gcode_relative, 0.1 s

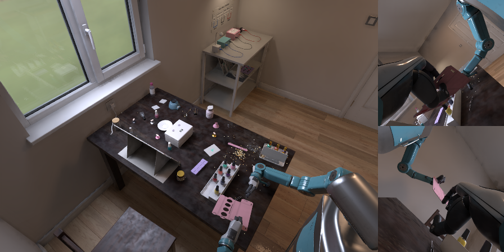R 432 -180 828, 21 84 -50, 1 51 86, 22, tips 16 21 107, 17 72 107, 6 44 74. L 438 40 967, 4 -71 -71, 5 71 -71, 0, tips 19 -35 106, 20 -48 108, 7 -46 63. Base. Camera 454 541 2058, 31 -64 -71, -90 -44 0

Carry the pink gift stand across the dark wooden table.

T1 G91 G1 X0.0 Y0.0 Z0.0 A0.0 B0.0 C0.0 S22.3
